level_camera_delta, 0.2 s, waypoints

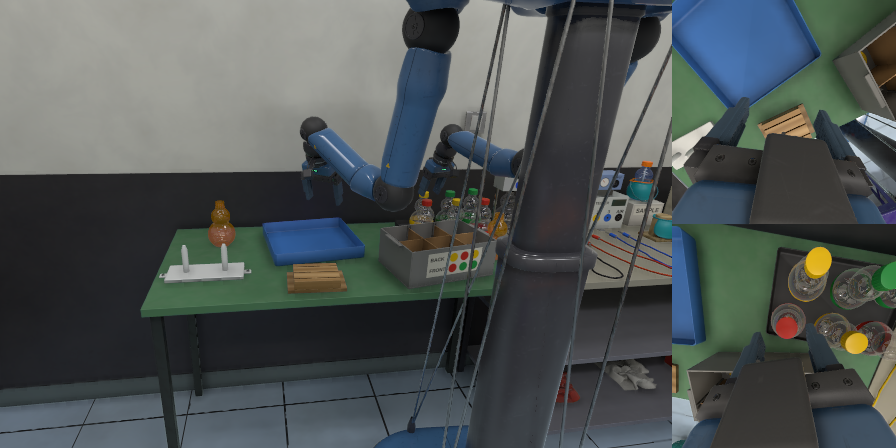R 348 434 1525, -18 94 30, 86 0 50, 60. L -26 401 1303, 14 96 26, 88 0 -47, 94. Base. Camera 636, 1 35 94, 100 -3 0

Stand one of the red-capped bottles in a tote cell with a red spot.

R500518507 L500500500 B500500500
